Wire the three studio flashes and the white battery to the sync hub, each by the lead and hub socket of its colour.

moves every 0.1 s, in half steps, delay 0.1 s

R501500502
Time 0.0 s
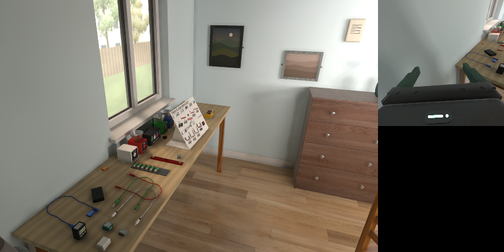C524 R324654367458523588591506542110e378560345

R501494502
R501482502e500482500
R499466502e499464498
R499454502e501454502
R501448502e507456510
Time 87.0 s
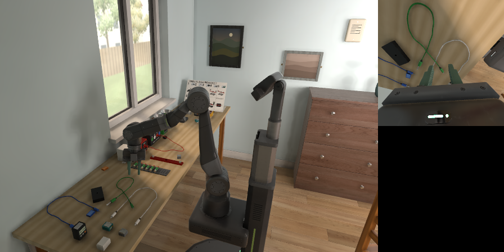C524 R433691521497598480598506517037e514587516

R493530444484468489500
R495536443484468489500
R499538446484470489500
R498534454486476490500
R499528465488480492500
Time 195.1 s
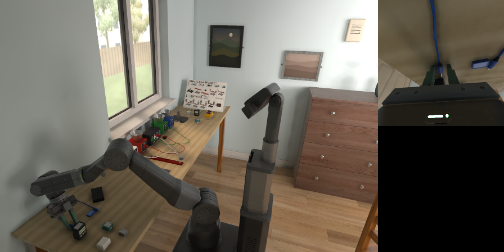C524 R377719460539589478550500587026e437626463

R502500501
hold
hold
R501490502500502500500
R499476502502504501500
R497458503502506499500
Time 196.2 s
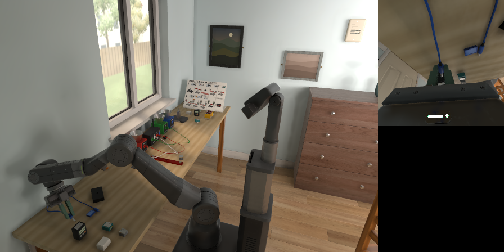C524 R375705463535591478560496580014e442621464

R484454527512532516500
R484454527512532516500
R484454527514532516500
R484454529514532516500
R486454529512532516500
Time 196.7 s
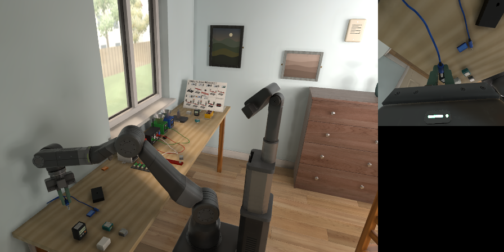C524 R370692469516597482581498558014e450612466

R486452529512532518500
R484452527510532517500
R484450527507532519500
R484452527505532518500
R486452527505532520500
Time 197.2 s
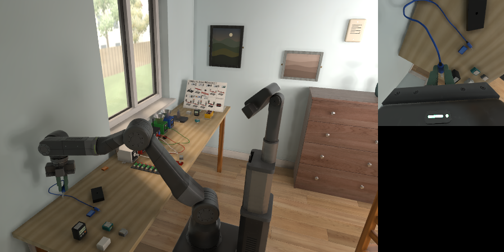C524 R365680477496599489595507532014e458606467

R484452527503532519500
R484452527500532521500
R484450529500532521500
R486450527500532521500
R491448525501534519500
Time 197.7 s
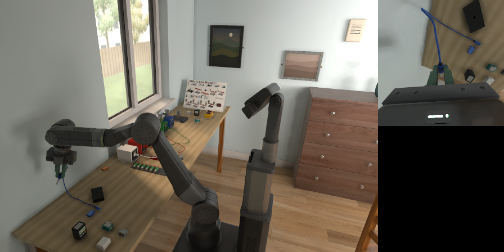C524 R360667484476597495597525503014e465600469

R498448522499534518500
R508446517496534515500
R517444513492534512500
R528442506491536510500
R537440502490536507500
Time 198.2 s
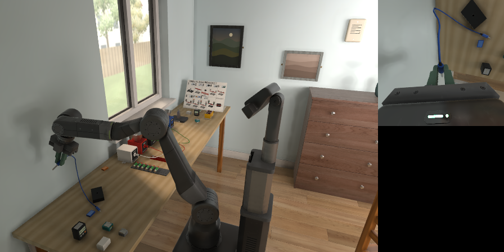C524 R360653489461592503588538472014e474595469

R547440496488534505500
R552440494485534502500
R554440492485534502500
R554442492485534502500
R552442492485534502500
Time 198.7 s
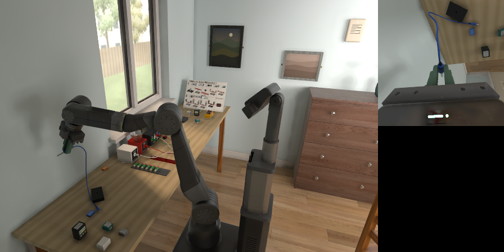C524 R372637488458591505571537440014e487590468

R546442492485534502500
R533444495485532502500
R519450497485530500500
R509452498487528501500
R502448499489526501500
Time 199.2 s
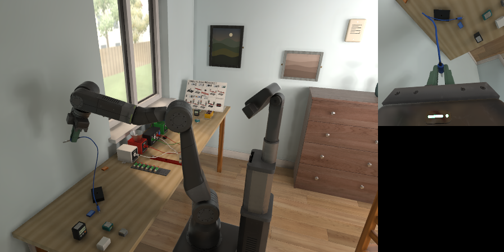C524 R382623487458591506549528417014e496587467

R502434501491516502500
R502422501
R502426501499500502500
R500436500503500505500
R498442499503500511500
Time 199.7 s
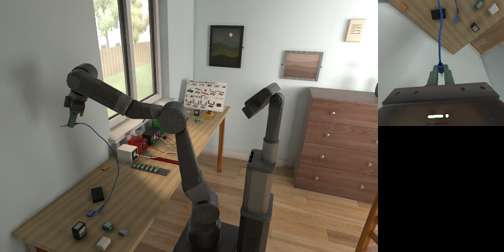C524 R382605487458591505538523410014e490589467

R498440499501500517500
R499440502502500521500
R499438502504500524500
R504432499505500526500
R507422496504500530500
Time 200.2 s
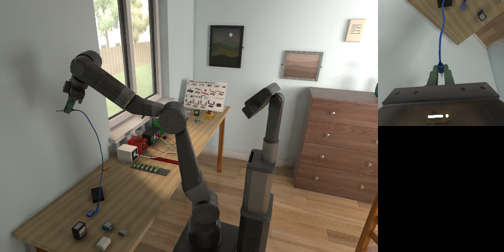C524 R381589487444583507533530411014e491588467

R516412494503500534500
R521408491505498535500
R525414490504498530500
R525426490502500523500
R527452491500500515500
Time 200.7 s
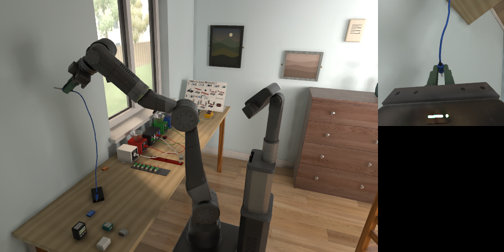C524 R385567485423563510524542412014e502586467

R527476491
R530492490499500498500
R530498490498500493500
R530500490498498493500
R530500490497498495500
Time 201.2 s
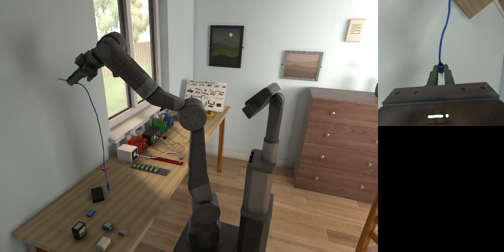C524 R392560482421560509522542412014e508585466

R532500490498500493500
R530502490498500491500
R523502492498500493500
R516500494
R511498497
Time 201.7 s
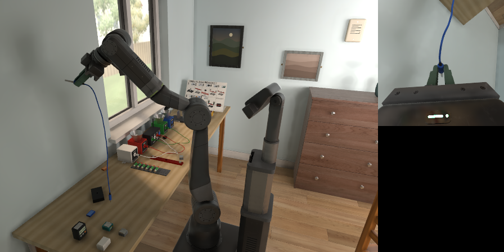C524 R399561480424565508525539411014e512584466

R504498499
hold
hold
hold
hold
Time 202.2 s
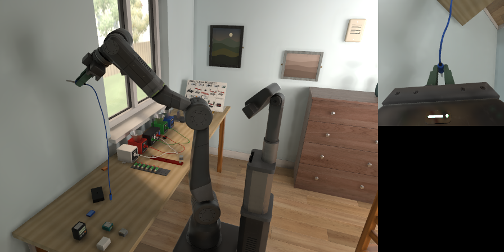C524 R401561479424565507525539411014e513584466

hold
R502500501
hold
hold
hold
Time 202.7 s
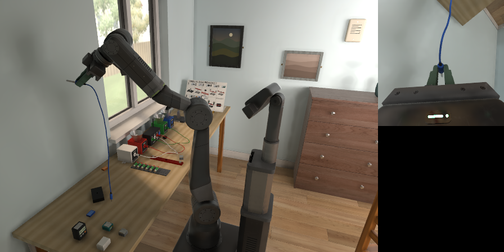C524 R401561479424565507525539411014e513584466

B500499500
B500495500
B500488500
B500480500
B500473500
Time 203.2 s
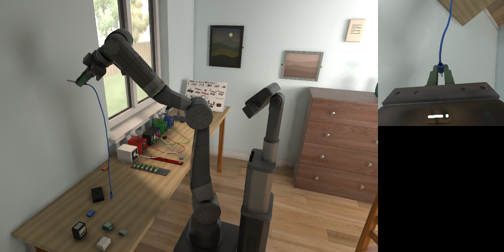C524 R401561481425565508525539411014e514584468

B500467500
B500460500
B500454500
B499448500
B499443500
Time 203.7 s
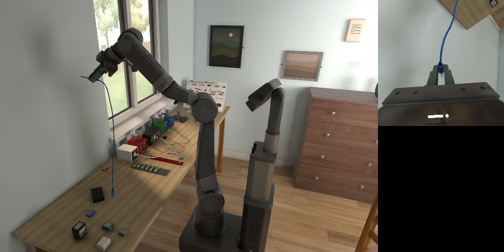C524 R408561499424565507525539411014e520584486

B500439500
B500436500
B500432500
B499430499
B499428499
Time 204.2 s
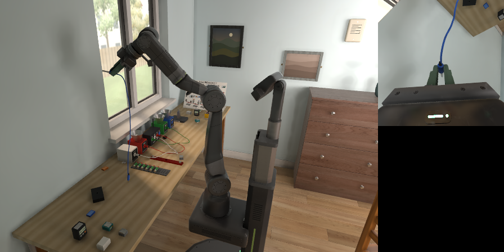C524 R419561531424565507525539411014e531584518

B500428500
B500427500
B500428500
B500429500
B500432500
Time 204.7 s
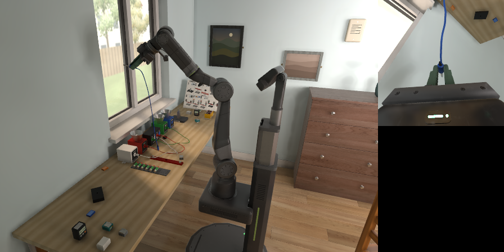C524 R432561568424565507525539411014e545584554

B499435500
B499439500
B500443500
B500448500
B500453500
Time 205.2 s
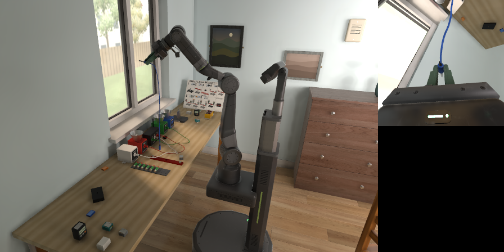C524 R444561600424565507525539411014e556584587

B500460500
B500466500
B500473500
B500480500
B500487500
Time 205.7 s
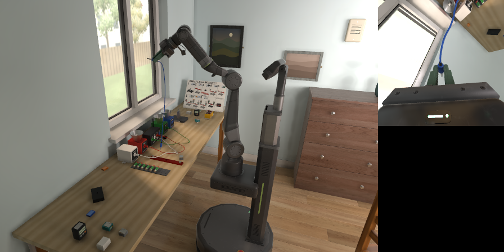C524 R451561620424565507525539411014e563584606

hold
hold
hold
hold
hold
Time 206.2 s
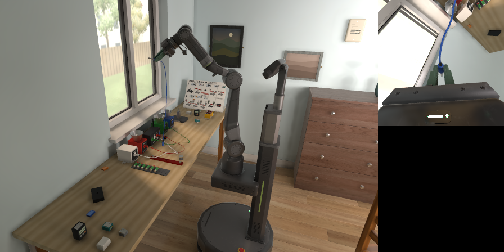C524 R452561623424565508525539411014e564584609

hold
R502498507500502500500
R502498515499504502500
R502500523499506504500
R502500530499508504500
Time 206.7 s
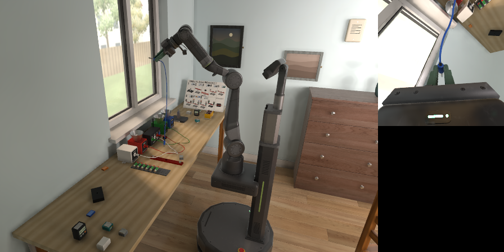C524 R452561624424565508523539411014e564584609

R504498538499510504500
R504498547496512505500
R503498555496514505500
R503498563498516506500
R503498571498520508500
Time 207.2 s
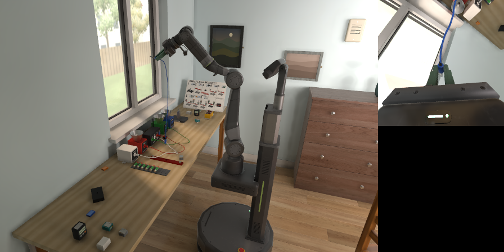C524 R453560635423562514513537408014e566584611

R505498578495522509500
R507498587495524509500
R505498593495524509500
R505498595495526511500
R507498595497526512500
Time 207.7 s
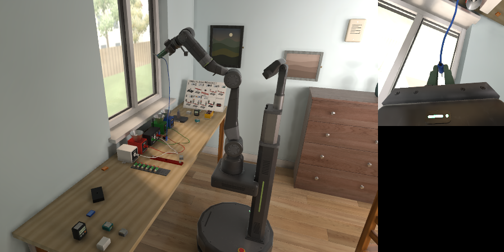C524 R453560657422557527492534406014e565584612

R506496589497524510500
R507496581498522508500
R505498572496520507500
R505498566496518507500
R505506555496516505500
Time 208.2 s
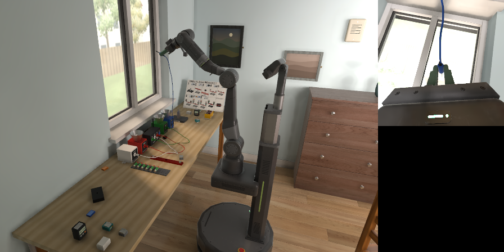C524 R454560680425552542469528409014e560585616

R506514547496514501500
R508524540493512496500
R505534533491510489500
R504546522486506484500
R507556512484504481500
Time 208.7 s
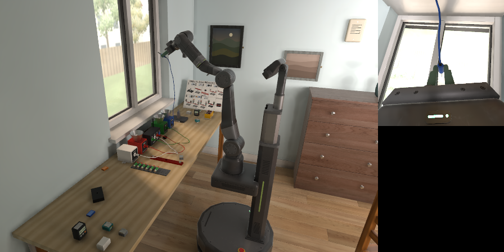C524 R455565693431556547459524412014e555586620

R512566503483504479500
R518570495484502477500
R532580488484500475500
R548586484484500475500
R563588482484500477500
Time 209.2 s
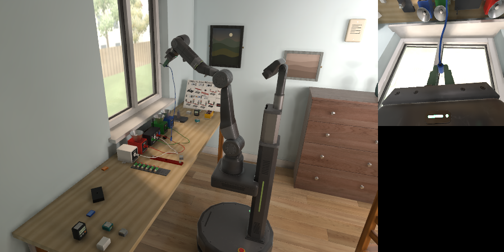C524 R459584694446574539461519410014e553586621

R567592481486500477500
R569592484487502478500
R568592488489502478500
R566592493491500481500
R564592501494500484500
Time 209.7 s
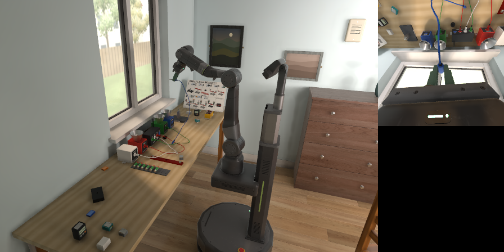C524 R476608690463588530464515408014e565584616

R562592507497502489500
R563590513498502491500
R561588519500502492500
R558588522502502492500
R558590524504502495500
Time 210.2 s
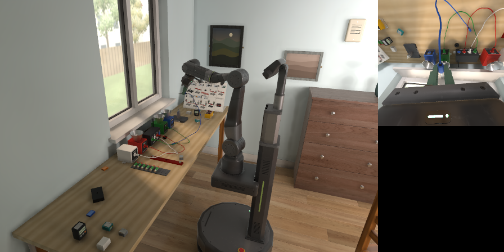C524 R493633693472592527464516408014e574584611

R557590526504502495500
R552590529
R542592535503500497500
R529590539500500500500
R515584542
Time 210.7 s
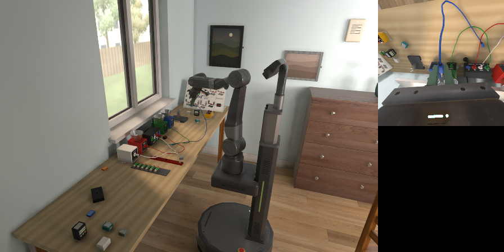C524 R507658701476592530464520409014e574584611

R500578544497500503500
R489572547496498507500
R478566550495498509500
R470560550493498509500
R463556550493498510500
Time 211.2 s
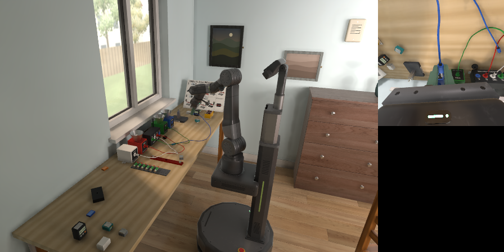C524 R506679714472592526464515408014e563585625

R461556551493498510500
R461554551493498510500
R459552551493498510500
R460548545495498511500
R460544539495498509500
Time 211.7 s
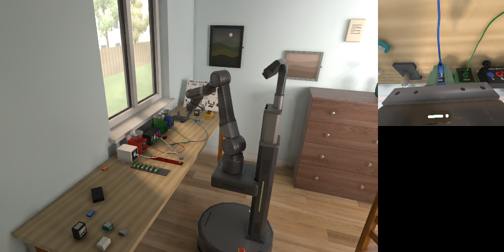C524 R495695728463591519465505406014e550592645

R465534530496498507500
R467528522
R467524516
R463524513
R463520513499500502500
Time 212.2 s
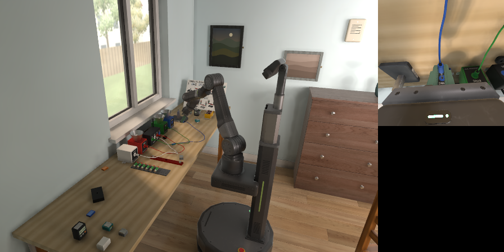C524 R485705736458590515466500406014e542600657

R466520511
R475514508
R484508504
R494500500
R498498499
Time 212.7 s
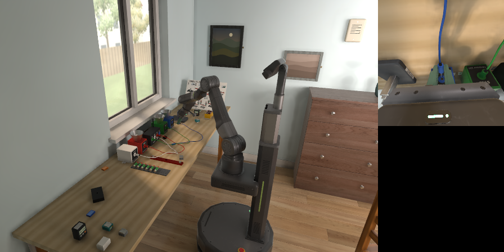C524 R477710739458589515466500406014e536604661

R499498498
hold
hold
hold
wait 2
R501498496
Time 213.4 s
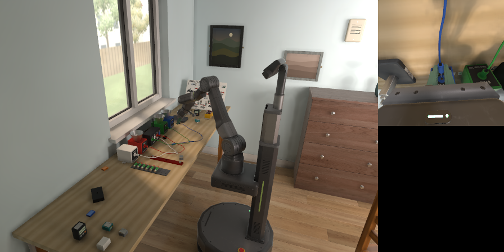C524 R477710739458589515466500406014e536605661

R502498494
hold
R501496496
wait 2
R499498498
R496496501
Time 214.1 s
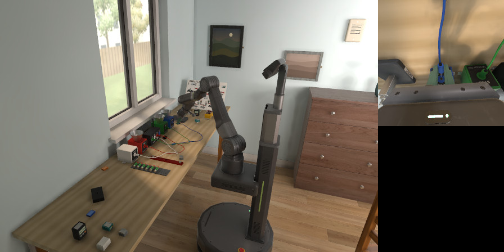C524 R477710739458589515466500406014e536604661

R493496502
R493496502
R493496504
R493496504
R491498502
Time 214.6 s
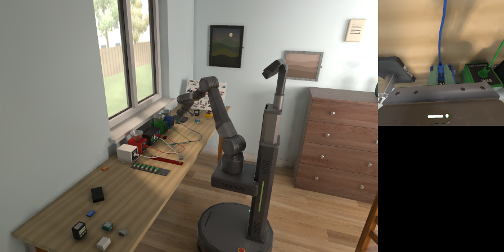C524 R474709740458589515466500406014e535605662

R492498500
R491498502
R489498501
R489496501
R492496500
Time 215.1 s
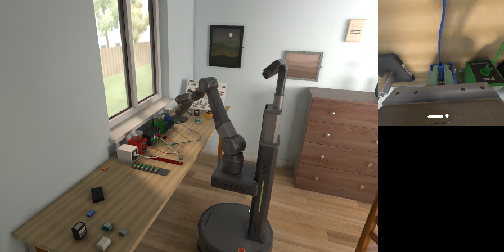C524 R472709741458589515466500406014e533606662

R490496499
R487498501
R485498502
R487498501
R487496501
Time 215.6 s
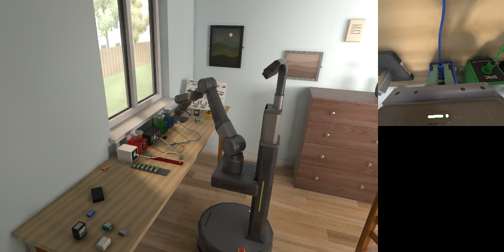C524 R470709742458590515466500406014e532608663

R485498502
R482498503
R481498503
R482498503
R482498503
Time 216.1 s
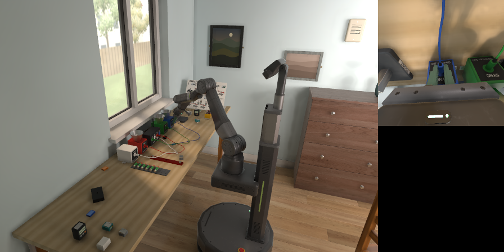C524 R468709743459590515466500406014e530609664

R483498501
hold
hold
R492498500
R499498498501500502511
hold
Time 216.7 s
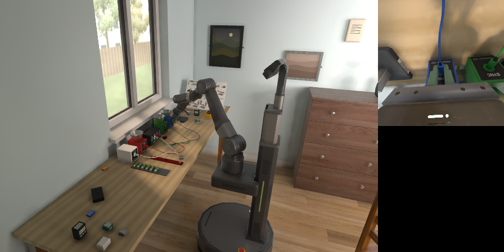C524 R467709743459590514466500406014e530609664

hold
hold
R501496496
R505486495
R512474493
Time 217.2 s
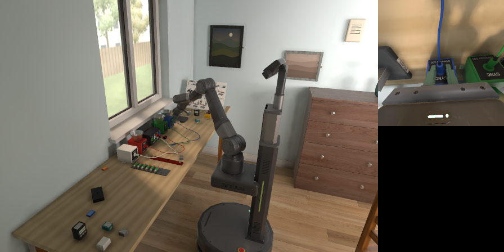C524 R466709743458590515466500406025e530609664

R522458489502498501500
R527450478500496500503
R528454452502488499500
R526470422504480495505
R522482400504472493500
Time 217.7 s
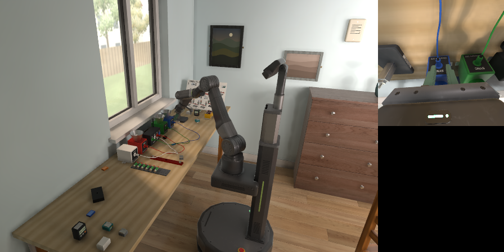C524 R472700738457589514470501404025e536602657

R519490393504468493500
R520494391504468493500
R520494391504470493505
R518494391504468493500
R518496391504468495500
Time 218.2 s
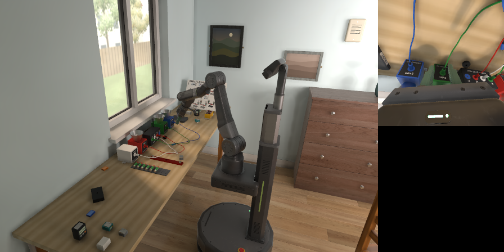C524 R478697710460592507498506400035e544592641

R517498393502468494500
R517502395499468496503
R509512399496470499500
R502524405491472502500
R497528420489476503500
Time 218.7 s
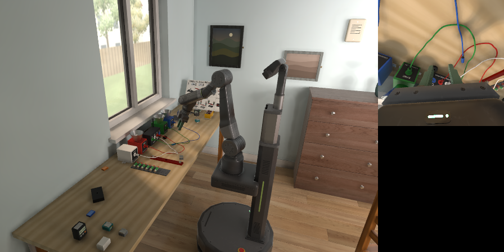C524 R482698682463593497527507404038e552587627

R496526439488482505500
R497518458491488504500
R499512473493492502500
R500504485
R500502494
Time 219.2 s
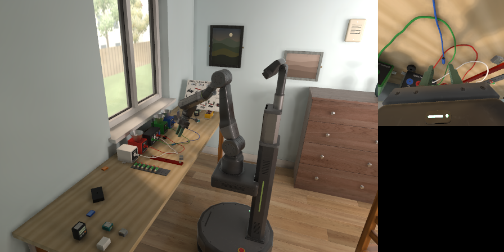C524 R481704667462591483541500409038e551587627

hold
hold
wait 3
R499500502
hold
hold
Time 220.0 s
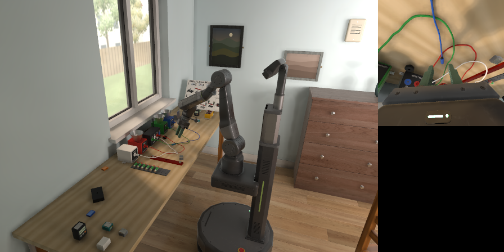C524 R481704666462591483541500409038e551587627

hold
R497506495500500500494
R492514492500502500484
R489522489500504500500
R487524488500504500480
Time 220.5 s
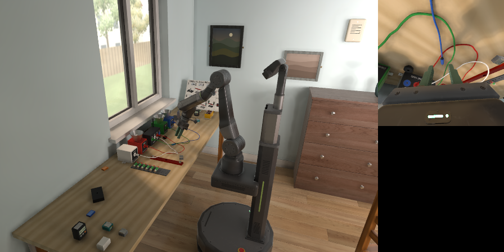C524 R480706665462591483541500409038e550588627

R489520489500504500500
R492516492
R493514494500502500500
R493516496
R493518496
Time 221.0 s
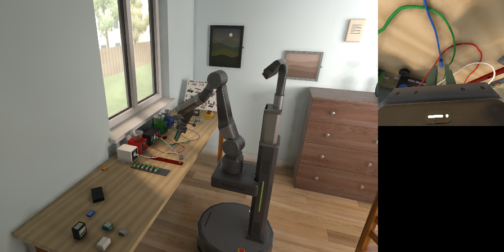C524 R477712663462591484538500408018e545589628

R493520496
R491520495
R491520495
R493518494
R495516496
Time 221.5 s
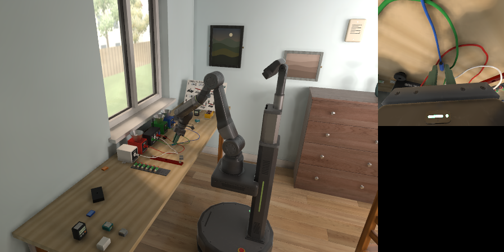C524 R474717662462591484538500408018e540591631

R497508497
hold
R501502498
R500502500500500500482
hold
R501502498
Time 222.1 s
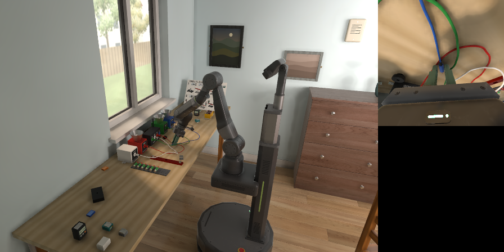C524 R474719662462591484538500408017e538592631

hold
hold
hold
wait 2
R501492498498502499500
R500476500498504499500
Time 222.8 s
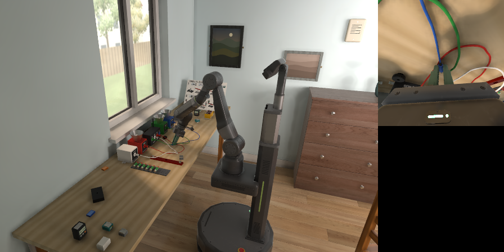C524 R473719662461591484538500407011e539592631

R497456503496508499500
R494440507496512499500
R492436514496518499500
R488440522496526499500
R487462525499532502500
